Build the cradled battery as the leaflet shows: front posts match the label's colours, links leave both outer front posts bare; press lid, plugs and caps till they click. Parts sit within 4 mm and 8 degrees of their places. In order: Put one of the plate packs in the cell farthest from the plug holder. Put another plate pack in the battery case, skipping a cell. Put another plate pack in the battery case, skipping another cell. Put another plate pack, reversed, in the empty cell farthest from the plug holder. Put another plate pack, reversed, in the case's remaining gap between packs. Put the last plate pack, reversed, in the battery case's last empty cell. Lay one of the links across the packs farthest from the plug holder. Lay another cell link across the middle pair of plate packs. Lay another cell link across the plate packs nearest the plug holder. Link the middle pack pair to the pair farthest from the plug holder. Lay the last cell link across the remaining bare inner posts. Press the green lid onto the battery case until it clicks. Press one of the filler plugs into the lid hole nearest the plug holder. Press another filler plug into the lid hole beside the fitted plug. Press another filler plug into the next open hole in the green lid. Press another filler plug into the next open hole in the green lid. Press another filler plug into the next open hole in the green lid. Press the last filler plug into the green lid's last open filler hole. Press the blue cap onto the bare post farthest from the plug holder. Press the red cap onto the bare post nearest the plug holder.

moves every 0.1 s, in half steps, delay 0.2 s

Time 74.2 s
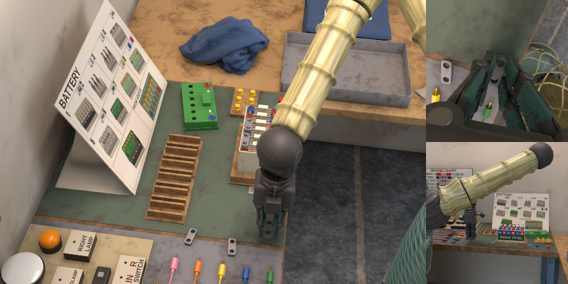C545 R536771464499600500599500487016e605659549

R491442585
R491442585502502499500
R490448580
R490458566e550506511
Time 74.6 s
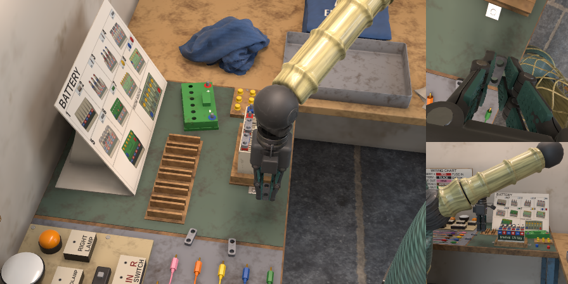C545 R535760480500600500599500486016e620659553

R493470552
R492480553
R493484562500502500500
R492488579
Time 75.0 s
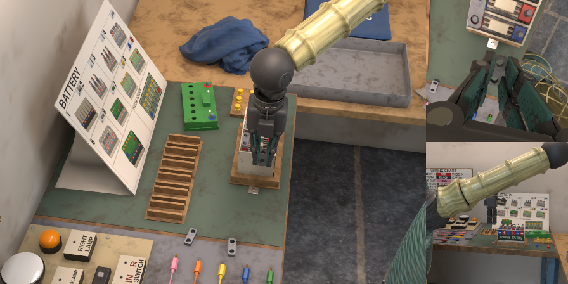C545 R533750494500600500599500486016e632660555

R488488596e536524512
R488488603502502499500e534526512
R487488601e530520509
R489490593e522518507
